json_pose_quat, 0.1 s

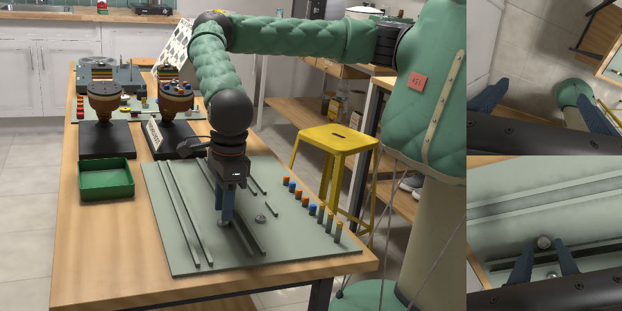R 767 70 845, 0 0 -100, -14 -99 0, 35. L 564 563 1156, 0 0 -100, 0 -100 0, 110. Base. Camera 1142 788 1306, -44 -81 -39, -89 45 7
{"right": {"position": [0.767, 0.070, 0.845], "rotation": [0.001, -0.998, 0.068, -0.002], "gripper": 0.035}, "left": {"position": [0.564, 0.563, 1.156], "rotation": [0.001, 1.000, 0.000, -0.001], "gripper": 0.110}, "base": [0.000, 0.000, 0.000]}

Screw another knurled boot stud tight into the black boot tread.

{"right": {"position": [0.767, 0.070, 0.832]}, "left": {"rotation": [0.000, 1.000, 0.000, -0.001]}}
